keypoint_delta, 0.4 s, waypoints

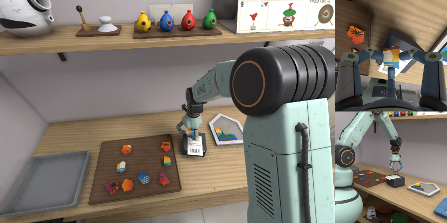R 113 604 439, -1 100 -1, 99 1 -14, 37, tips 0 -27 133, 23 14 133, -21 13 132. Base. Head -8 45. Camera 717, 0 71 71, 100 0 0

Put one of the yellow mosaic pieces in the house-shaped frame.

R647500539518501506486500497t500503498i495496497m501500500 B500500500
